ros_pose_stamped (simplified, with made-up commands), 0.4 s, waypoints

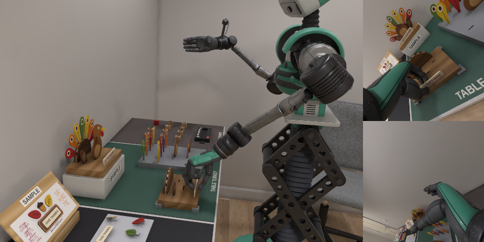R 471 -200 458, 16 99 -1, 99 -16 -5, 96, tips 15 -12 123, 21 106 124, 4 106 125, -13 107 122, -28 104 102. L 345 393 44, 8 18 -98, -100 -4 -9, 14, tips 15 -32 124, 24 -61 125, 6 -61 125, -10 -40 65, -21 -39 59. Base. Camera 202 1407 589, 19 -93 -30, -98 -21 5
right_pose: {position: {x: 0.4706, y: -0.1998, z: 0.4577}, orientation: {x: -0.553, y: -0.448, z: -0.524, w: 0.469}}
right_gripper: {position: 0.0960}
right_thumb: {thumb_x: 0.0149, thumb_y: -0.0120, thumb_z: 0.1231}
right_index: {index_x: 0.0211, index_y: 0.1057, index_z: 0.1242}
right_middle: {middle_x: 0.0039, middle_y: 0.1063, middle_z: 0.1253}
right_ring: {ring_x: -0.0125, ring_y: 0.1067, ring_z: 0.1216}
right_little: {little_x: -0.0281, little_y: 0.1044, little_z: 0.1022}
left_pose: {position: {x: 0.3445, y: 0.3931, z: 0.0444}, orientation: {x: -0.720, y: 0.687, z: 0.032, w: 0.093}}
left_gripper: {position: 0.0141}
left_thumb: {thumb_x: 0.0152, thumb_y: -0.0322, thumb_z: 0.1245}
left_index: {index_x: 0.0235, index_y: -0.0615, index_z: 0.1254}
left_middle: {middle_x: 0.0059, middle_y: -0.0612, middle_z: 0.1249}
left_ring: {ring_x: -0.0096, ring_y: -0.0396, ring_z: 0.0651}
left_little: {little_x: -0.0214, little_y: -0.0392, little_z: 0.0587}
base: {forward: 0.0000, left: 0.0000, turn_left: 0.000}

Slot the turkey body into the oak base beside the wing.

right_pose: {position: {x: 0.4707, y: -0.1998, z: 0.4582}, orientation: {x: -0.553, y: -0.448, z: -0.523, w: 0.468}}
left_pose: {position: {x: 0.3537, y: 0.3849, z: 0.0668}, orientation: {x: -0.720, y: 0.687, z: 0.032, w: 0.093}}
left_thumb: {thumb_x: 0.0144, thumb_y: -0.0330, thumb_z: 0.1235}
left_index: {index_x: 0.0226, index_y: -0.0608, index_z: 0.1255}
left_middle: {middle_x: 0.0050, middle_y: -0.0601, middle_z: 0.1249}
left_ring: {ring_x: -0.0096, ring_y: -0.0396, ring_z: 0.0652}
left_little: {little_x: -0.0212, little_y: -0.0392, little_z: 0.0590}
base: {forward: 0.0003, left: -0.0002, turn_left: 0.000}
